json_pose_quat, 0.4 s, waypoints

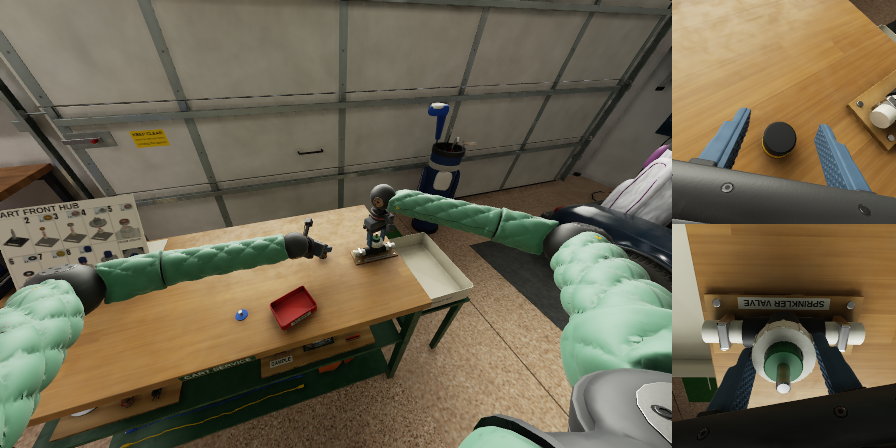R 759 -345 78, 0 1 -100, -28 96 0, 55. L 800 -128 60, 56 -51 -66, -67 -74 0, 64. Head -14 38. Camera 148 -25 698, 76 -19 -62, -24 -97 0
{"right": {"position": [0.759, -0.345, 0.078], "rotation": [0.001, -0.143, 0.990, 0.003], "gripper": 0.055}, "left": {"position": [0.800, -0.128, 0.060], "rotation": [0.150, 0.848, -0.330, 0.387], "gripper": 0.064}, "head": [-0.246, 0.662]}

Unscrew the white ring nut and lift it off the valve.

{"right": {"position": [0.759, -0.343, 0.078], "rotation": [-0.002, -0.106, 0.994, 0.000], "gripper": 0.066}, "left": {"position": [0.799, -0.129, 0.061], "rotation": [0.151, 0.845, -0.338, 0.386]}, "head": [-0.247, 0.662]}
